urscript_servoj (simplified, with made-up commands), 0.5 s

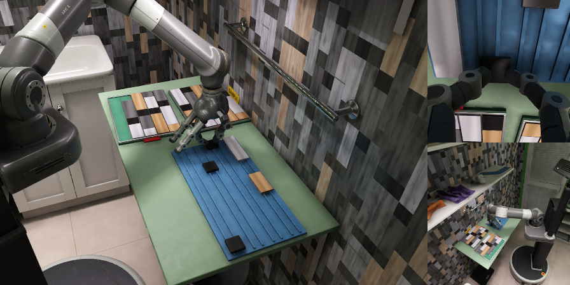R joints -31 65 -63 107 52 69 120, 571 -133 44, 0 0 -100, -92 39 0, 17, tips 0 -22 176, 30 122 160, 0 18 179, -30 121 161. Torso joints 824. Base. Camera -162 -827 818, 58 53 -62, 70 -72 3
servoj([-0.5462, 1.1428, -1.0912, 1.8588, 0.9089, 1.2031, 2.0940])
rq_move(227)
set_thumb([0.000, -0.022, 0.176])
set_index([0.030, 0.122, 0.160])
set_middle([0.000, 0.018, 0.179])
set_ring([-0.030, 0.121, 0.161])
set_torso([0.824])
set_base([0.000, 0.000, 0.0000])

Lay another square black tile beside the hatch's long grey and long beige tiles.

servoj([-0.5623, 1.1245, -1.1053, 1.8675, 0.8881, 1.2127, 2.1034])
rq_move(251)
set_thumb([0.000, -0.007, 0.171])
set_index([0.030, 0.107, 0.171])
set_middle([0.000, -0.004, 0.169])
set_ring([-0.030, 0.109, 0.170])
set_base([0.000, 0.000, 0.0002])
